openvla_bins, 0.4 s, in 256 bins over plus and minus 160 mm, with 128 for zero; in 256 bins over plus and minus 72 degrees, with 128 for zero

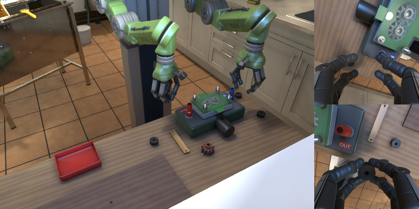R 33 -28 919, 3 80 60, -69 45 -57, 7, tips 19 -11 145, 18 11 145, -18 12 145, -18 -10 145. L 334 -71 930, 3 79 61, -74 -40 54, 33, tips 18 24 147, 18 -25 146, -18 -24 147, -18 25 147. Base. Camera 1548, -3 -79 -61

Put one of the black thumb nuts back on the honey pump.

182 96 134 128 123 124 0 128 128 128 128 128 128 128 128 128 128 128 128 181 148 147 127 106 111 68 128 128 128 128 128 128 128 128 128 128 128 128 128 128 128
